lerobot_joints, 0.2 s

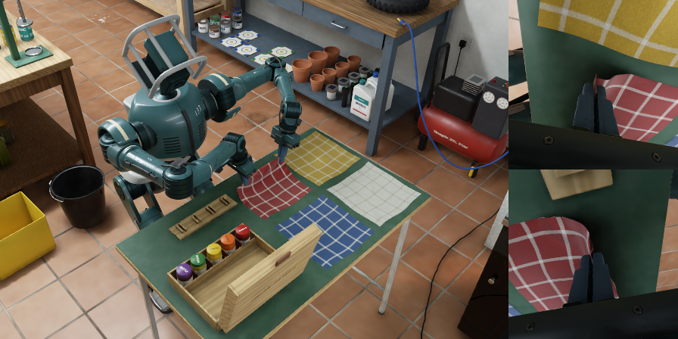R joints 96 -3 -98 107 -91 69 20, 277 136 58, 0 21 -98, -100 0 0, 2. L joints 110 100 -113 136 -84 82 -54, 272 328 56, 0 -23 -97, 100 1 0, 2. Torso joints 265. Base. Camera 1345 -798 1333, -56 51 -65, 68 74 0
{"right_j1.pos": 95.6, "right_j2.pos": -2.5, "right_j3.pos": -97.5, "right_j4.pos": 107.5, "right_j5.pos": -91.2, "right_j6.pos": 69.2, "right_j7.pos": 20.3, "right_grip.pos": 2, "left_j1.pos": 109.6, "left_j2.pos": 100.3, "left_j3.pos": -112.8, "left_j4.pos": 135.9, "left_j5.pos": -84.3, "left_j6.pos": 82.1, "left_j7.pos": -53.9, "left_grip.pos": 2, "t1.pos": 264.6, "forward.pos": 0.0, "left.pos": 0.0, "turn_left.pos": 0.0}

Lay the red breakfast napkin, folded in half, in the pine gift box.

{"right_j1.pos": 94.7, "right_j2.pos": -3.5, "right_j3.pos": -99.0, "right_j4.pos": 109.1, "right_j5.pos": -93.4, "right_j6.pos": 68.2, "right_j7.pos": 23.2, "right_grip.pos": 4, "left_j1.pos": 107.7, "left_j2.pos": 103.0, "left_j3.pos": -113.8, "left_j4.pos": 137.9, "left_j5.pos": -86.7, "left_j6.pos": 80.8, "left_j7.pos": -54.7, "left_grip.pos": 0, "t1.pos": 264.8, "forward.pos": 0.0, "left.pos": 0.0, "turn_left.pos": 0.0}
